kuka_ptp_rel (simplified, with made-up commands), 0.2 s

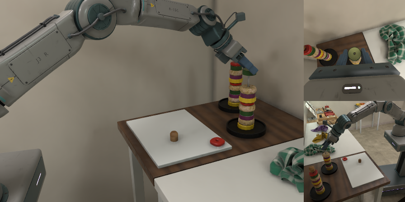R joints -32 57 -6 47 -27 39 -135, 816 336 221, 71 -1 -71, 0 -100 1, 42. Torso joints 541. Camera 395 -552 494, 11 93 -36, 99 -14 -6

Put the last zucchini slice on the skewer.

PTP_REL {A1 -0.41, A2 0.76, A3 -0.82, A4 1.89, A5 -0.65, A6 -2.41, A7 1.72}
GRIP(41.0)
